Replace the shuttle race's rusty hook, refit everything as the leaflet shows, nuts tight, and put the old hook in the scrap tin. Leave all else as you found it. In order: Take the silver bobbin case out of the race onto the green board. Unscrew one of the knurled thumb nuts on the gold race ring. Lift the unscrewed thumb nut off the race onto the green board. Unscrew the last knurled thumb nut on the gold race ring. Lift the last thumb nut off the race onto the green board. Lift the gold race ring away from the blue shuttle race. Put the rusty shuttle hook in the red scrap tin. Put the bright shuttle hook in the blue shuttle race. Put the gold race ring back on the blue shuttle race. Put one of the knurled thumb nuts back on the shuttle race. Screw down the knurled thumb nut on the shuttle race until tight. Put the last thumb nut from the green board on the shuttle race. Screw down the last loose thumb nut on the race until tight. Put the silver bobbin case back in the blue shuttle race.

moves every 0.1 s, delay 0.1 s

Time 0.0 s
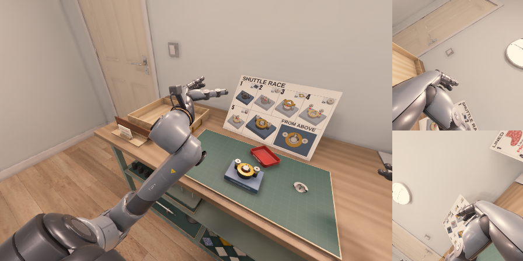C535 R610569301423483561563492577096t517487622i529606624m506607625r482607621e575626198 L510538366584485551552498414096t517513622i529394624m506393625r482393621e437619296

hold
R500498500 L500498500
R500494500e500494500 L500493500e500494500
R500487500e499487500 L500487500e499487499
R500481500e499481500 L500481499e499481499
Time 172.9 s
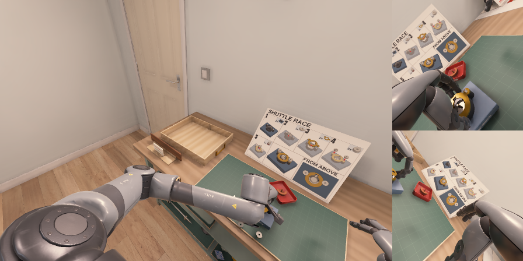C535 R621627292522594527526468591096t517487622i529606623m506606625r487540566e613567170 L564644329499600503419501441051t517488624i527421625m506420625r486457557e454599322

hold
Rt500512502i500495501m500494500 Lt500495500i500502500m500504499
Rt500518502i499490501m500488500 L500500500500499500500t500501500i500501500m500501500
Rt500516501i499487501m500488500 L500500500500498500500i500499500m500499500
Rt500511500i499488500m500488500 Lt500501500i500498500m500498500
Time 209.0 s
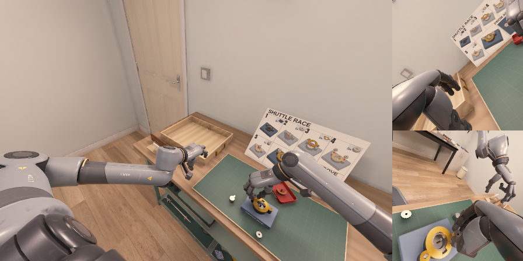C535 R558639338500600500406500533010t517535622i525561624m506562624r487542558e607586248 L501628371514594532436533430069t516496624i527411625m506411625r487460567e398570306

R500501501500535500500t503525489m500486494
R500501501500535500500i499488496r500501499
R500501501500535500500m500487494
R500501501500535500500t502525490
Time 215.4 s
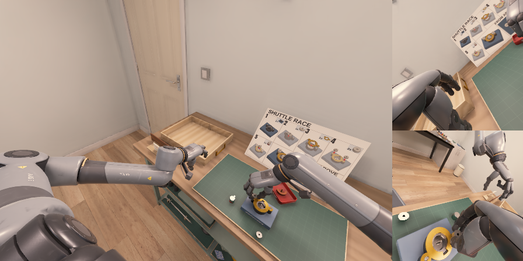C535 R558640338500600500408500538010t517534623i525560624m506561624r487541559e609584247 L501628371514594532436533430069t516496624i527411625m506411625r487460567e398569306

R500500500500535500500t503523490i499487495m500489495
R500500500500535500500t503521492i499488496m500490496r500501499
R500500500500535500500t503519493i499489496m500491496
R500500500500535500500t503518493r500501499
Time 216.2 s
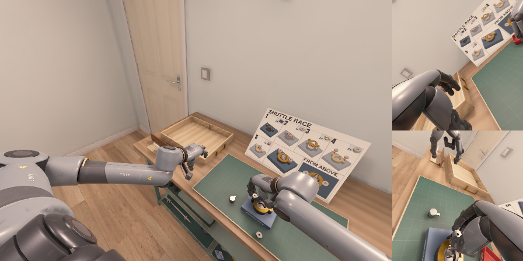C535 R558639338499600500480500598011t517534623i525560624m506561624r486543556e608595235 L501628371514594532436533430069t516496624i527411625m506411625r487460567e398569306

R501500500499535499500t503521492i499488496m500490496
R501500500499535499500t503523491i499487496m500489495e481516512
R501501500500535499500i499487495
R501500500500535499500
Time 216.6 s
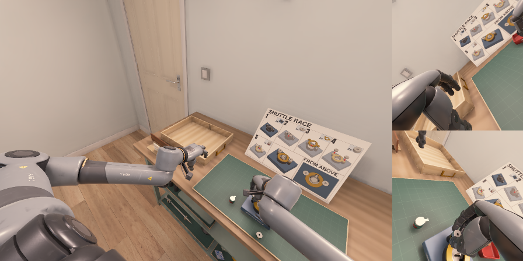C535 R558639338499600500538500592011t517534623i525560624m506561624r486543556e600603239 L501628371514594532436533430069t516496624i527411625m506411625r487460567e398569306

R502500500499535499500t503522491i499487495
R502500501499535499500e474508521
R502500500500529499500t501513496i499493498m500494498
R502500500500516499500t500502500i500499500m500499500
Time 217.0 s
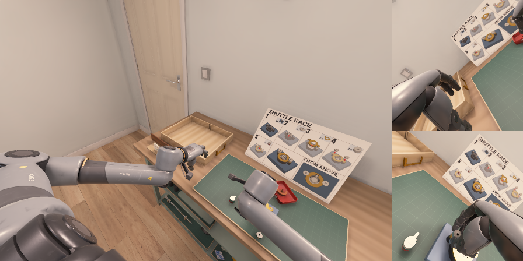C535 R558639338499600500575501567011t517533623i525560624m506561624r486543556e589607246 L501628371514594532436533430069t516496624i527411625m506411625r487460567e398569306

R502500499500504500500t500499500i500501500m500501500
R501500499500496500500i500502500m500502500 L500499499
R500501499499487500500t500499499i500503500m500503500
R500501499499475500500t500499499i500503500m500504500
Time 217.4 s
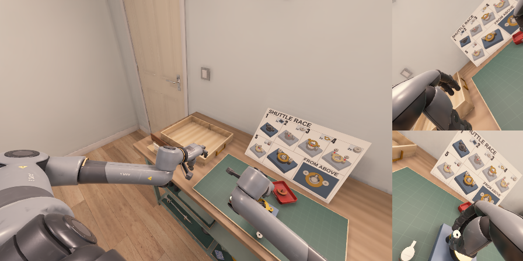C535 R558639338500600500575500566016t517530623i525562624m506563624r486543556e590607246 L501628371514594532436533430069t516496624i527411625m506411625r487460567e398569306

R500501499500467501500t499493500i501508500m500507500r500499503e527489482
R500500499500465501500t499492500r500498506
R499499499500464501500t500494501r500497507
R498499499500464501500r500499506 L500501500
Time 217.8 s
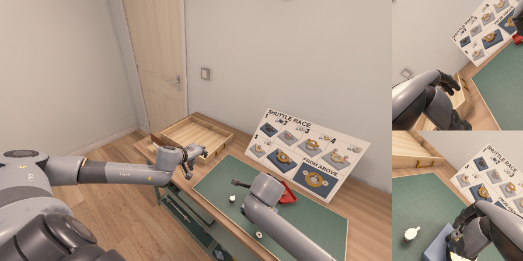C535 R558640338500600499542500591029t516524623i526569624m506569624r487541561e600602239 L501628371514594532436533430069t516496624i527411625m506411625r487460567e398569306

R498499499501464502500t500500501r500500504
R499499499501464502500t500501500r500500503
R500499499501465501500m500500501r500500502
R500499499501465501500
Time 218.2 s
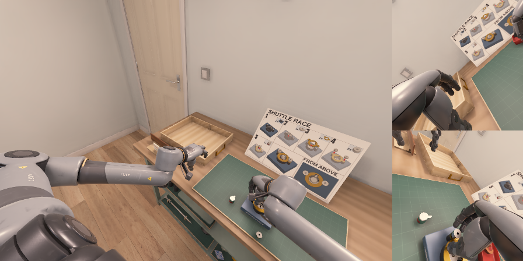C535 R558640338500600500485500599030t517523624i526570624m506570624r487540566e608595235 L501629371514594532436533430069t516496624i527411625m506411625r487460567e398569306

R500499500500464501500
R500498500500465501500
R500498501501465502500
R500498501501465502500
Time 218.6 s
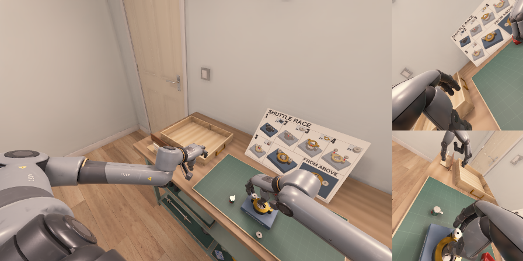C535 R558640338501600499438501579030t517524623i526570624m506570625r487540567e612586238 L501629371514594532436533430069t516496624i527411625m506411625r487460567e398569306

R500498501501465501500
R500498501500465501500
R499499501500465501500
R499498501501465501500
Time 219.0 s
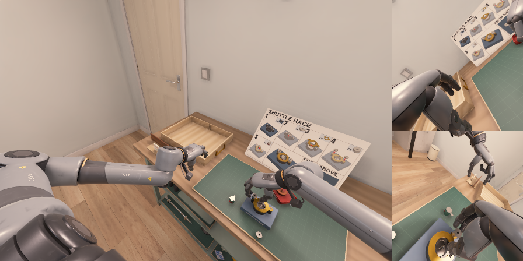C535 R558640338500600499407500538030t517524623i526570624m506570625r487540567e609582247 L501629371514594532436533430069t516496624i527411625m506411625r487460567e398569306

R499498501501466500500
R500499500500466500500
R500499501500466500500
R500499501500466500500
